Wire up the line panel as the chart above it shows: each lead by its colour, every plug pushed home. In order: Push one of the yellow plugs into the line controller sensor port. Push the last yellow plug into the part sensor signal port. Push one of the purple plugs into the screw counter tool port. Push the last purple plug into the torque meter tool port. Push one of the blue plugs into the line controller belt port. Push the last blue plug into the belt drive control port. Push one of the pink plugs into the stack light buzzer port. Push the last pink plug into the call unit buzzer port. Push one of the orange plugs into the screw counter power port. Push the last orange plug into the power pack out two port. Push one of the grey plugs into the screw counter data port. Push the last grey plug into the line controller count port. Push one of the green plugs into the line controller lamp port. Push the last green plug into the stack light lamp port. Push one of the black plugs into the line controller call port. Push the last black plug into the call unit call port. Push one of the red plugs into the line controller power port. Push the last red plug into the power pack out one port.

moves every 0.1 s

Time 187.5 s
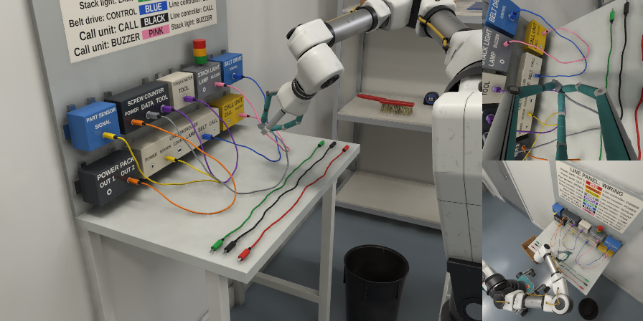C524 R515607547461569561537573442014t500476700i508501697m493501697e610531554

R474519470502476502500e500511503
R472525477503476503500e501516505
R463527492502478502500e499518504
R454526507501481502500e497516505
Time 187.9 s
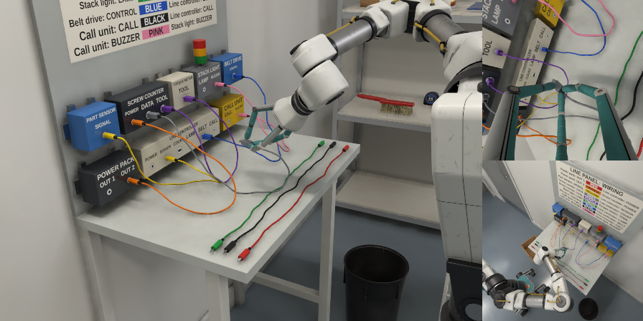C524 R504614538445566550550575456014t500476700i508501697m493501697e608535555

R447522521499485500500e489514502
R444518530499488499500e484510501
R446512533499491499500e480506499
R450508533499493499500e478505498
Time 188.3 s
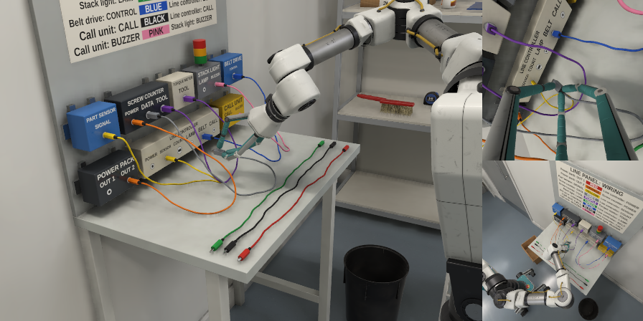C524 R485622545438567541557574464014t500476700i508501697m493501697e602538555

R456506529499495499500e478506498
R461506525499496500500e477507497
R469504520e480506497
R476501514
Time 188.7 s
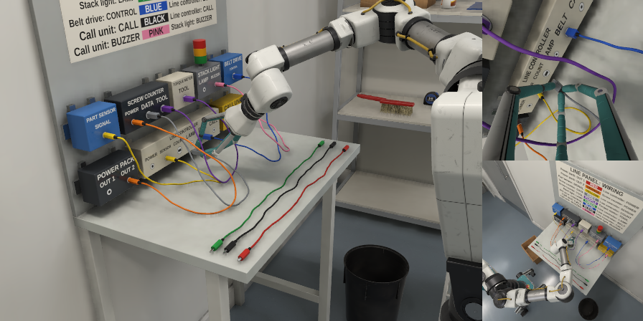C524 R471624554437569537559573466014t500476700i508501697m493501697e595539554

R486499508
R493498503500500500500
hold
R500498499
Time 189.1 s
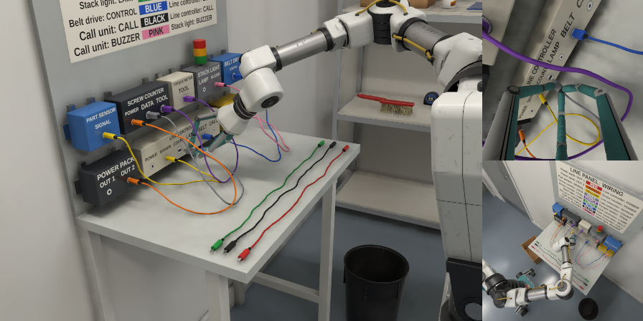C524 R467624556437569536559573466014t500476700i508501697m493501697e592540553

hold
hold
R498501501
R495502502501499500500
R493503503
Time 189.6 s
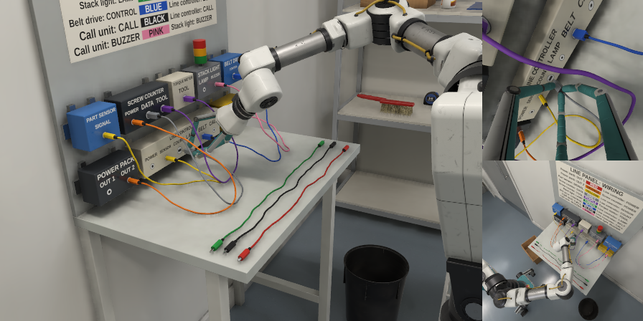C524 R467625556437569536560573466014t500476700i508501697m493501697e591540553

R492501504
R493500503
R493499503
R494498502
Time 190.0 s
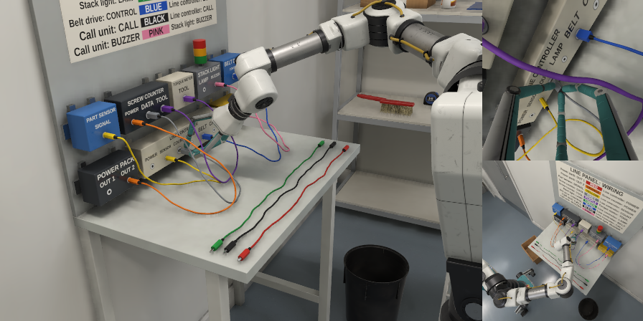C524 R464626558437569536560573467014t500476700i508501697m493501697e590541553

R494497502
R495496502
hold
hold
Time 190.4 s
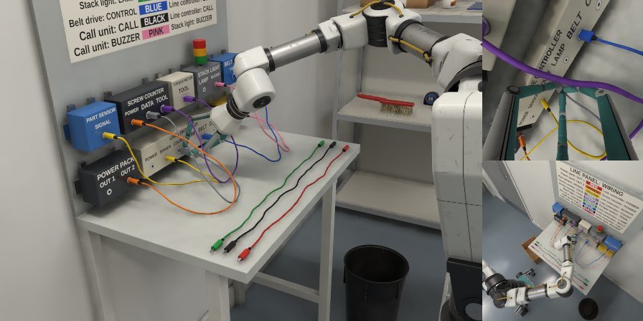C524 R463625559437569536560573467015t500476700i508504697m493504697e589541552

hold
R497497502500500501500
R495495503499501502500
R493494505
R491493506
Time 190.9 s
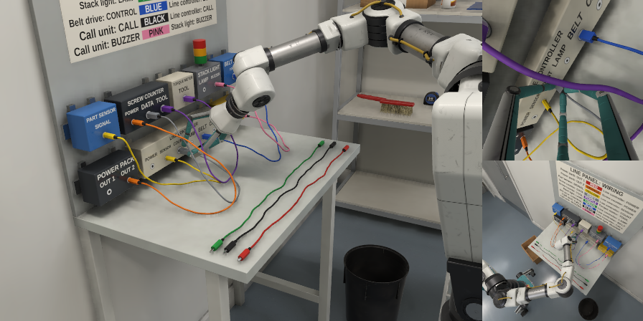C524 R462625559437569536559573465017t500476700i508506698m492506697e589541552

R490493506
R490493506i488492495m512492495
R489494506i488490495m512489495
R491494506e494499498
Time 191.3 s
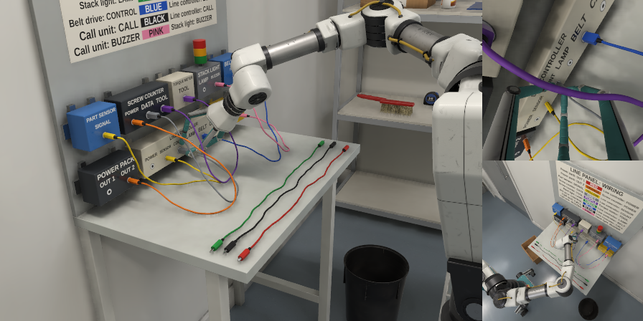C524 R460624560437569536559572465020t500476700i508509698m492509698e588541552

R491494506
Ri488490495m513490495
hold
hold
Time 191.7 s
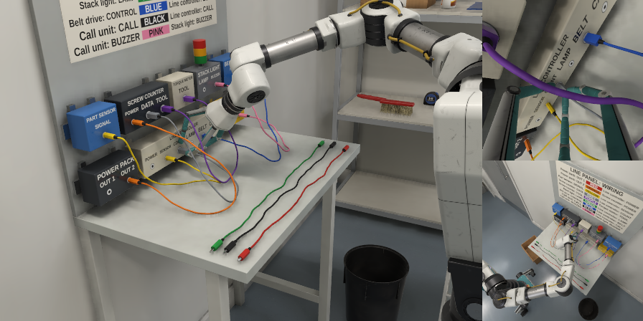C524 R460623560437569535560572465023t500476700i508512698m491512698e587540552

hold
R497500501t500504500i506496502m495496502
R501503499t500506500
R504505496501500501500t500506500
R506505495t500501499i502496500m497495500
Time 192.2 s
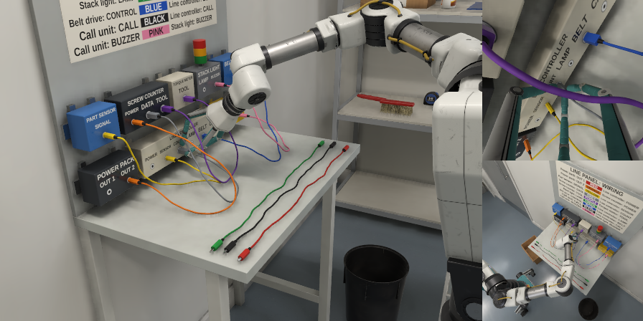C524 R460624560436568536559573465021t500482700i514509700m488510700e587541552

R507503494t500503499i493496498m505494498
R507499494t500503500i499500500m500499500
R507492495
R507486495
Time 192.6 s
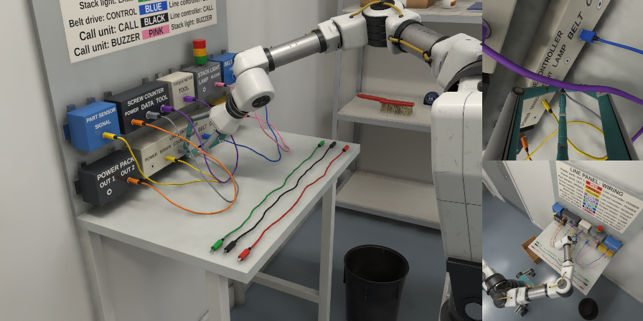C524 R462624559436568536559573465016t500485699i512507699m488507699e589541552

R513481491
R520479485i501500500e519487502
R531480479
R540483474
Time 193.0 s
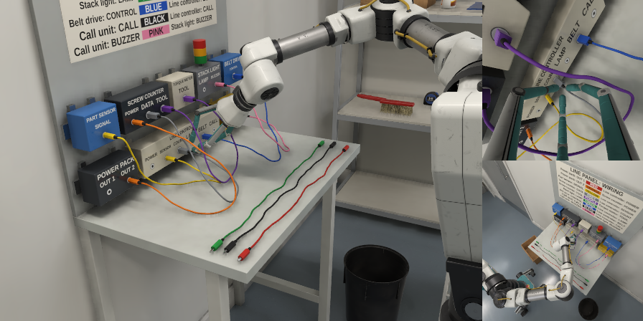C524 R467619556436568536559573465017t500485699i513508700m487507700e595537553

R548488468500499500500
R553491465501498500500e544498505
R556492463501496501500e549500504
R557490462502494502500e554503502
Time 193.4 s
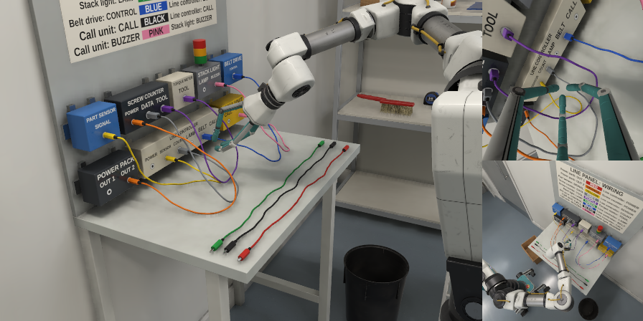C524 R483615547435567535559574467017t500485699i513508700m487507700e609536555

R554485462502489502500e560505499
R546476462502485502500e564506496
R531466465501481501500e558503493
R515460467500478500500e546499492
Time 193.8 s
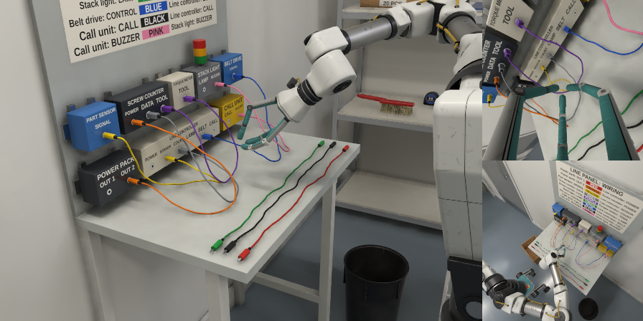C524 R502608534428565526561576478017t500485699i513508700m487507700e629537555

R500461468500476499500
R491465466500476499500
R486473462499476500500
R484480459499476500500
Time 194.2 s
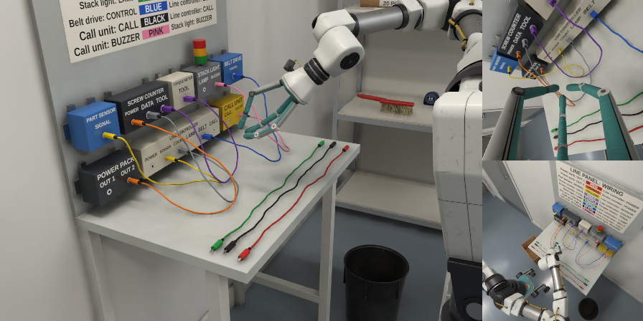C524 R502598523425566509565575493018t500485699i513508700m487507700e634535554

R483486456499475500500
R483491453500475500500e482499503
R482495451500475500500e477499504
R481498450500476500500e471500504
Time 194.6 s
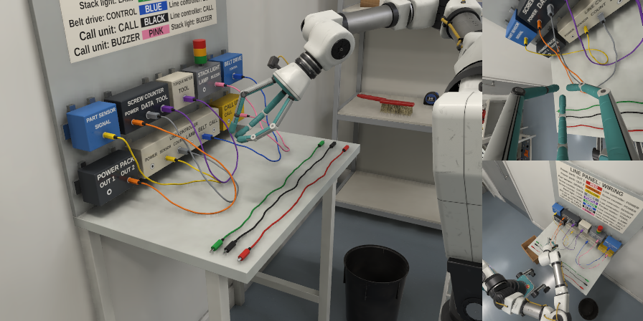C524 R496593505427566485565575514018t500485699i513508700m487507700e628533555

R481501450499476500500
R482505451499476499500
R483509454500476499500
R484514456500475500500
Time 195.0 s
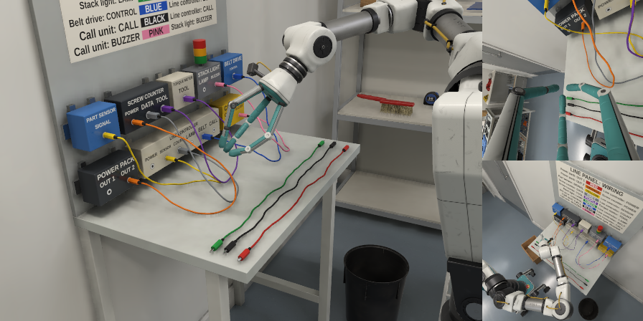C524 R491595488435568466560574531018t500485699i513508700m487507700e615535555

R485521460500475500500
R486529465500475500500
R487539471500476500500
R489547476500476501500e469547501
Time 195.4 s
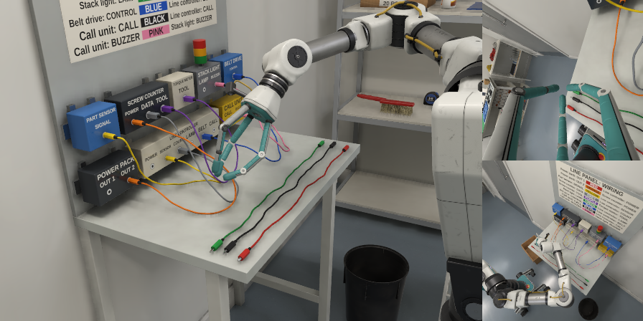C524 R487604474448568449550573547018t500485699i513508700m487507700e601545556

R492553483499478502500e476552500
R495555490498481503500e483554498
R498551496497486503500e493550498
R501545500497490503500e500542498
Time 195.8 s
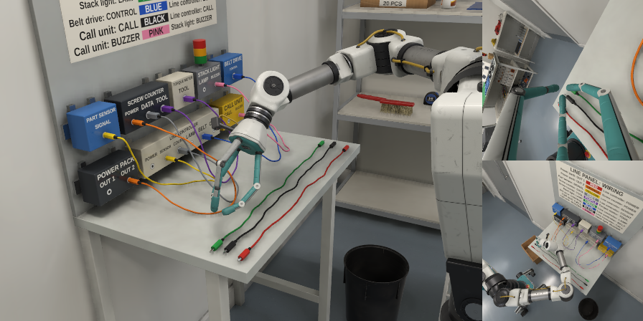C524 R486622470460566437536575556018t500485699i513508700m487507700e594561555

R503536501
R503527502
R502516502
hold
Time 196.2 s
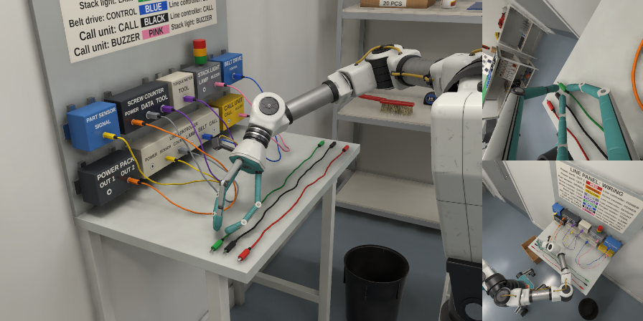C524 R487632470462564433532577556018t500485699i513508700m487507700e594569555

hold
hold
hold
hold
R499499492503499498500
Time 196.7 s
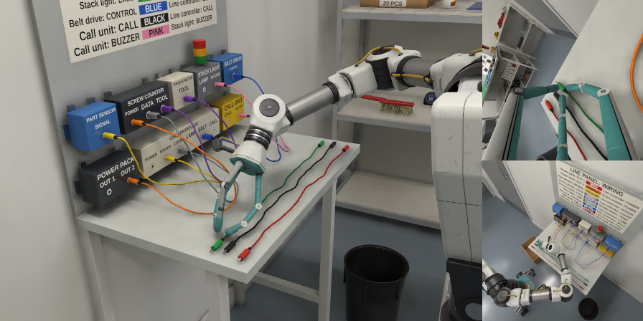C524 R487633471462564434532576556018t500485699i513508700m487507700e594570555

R497500487506498497500
R496504486507498497500
R497510489505499497500
R499513494503500498500
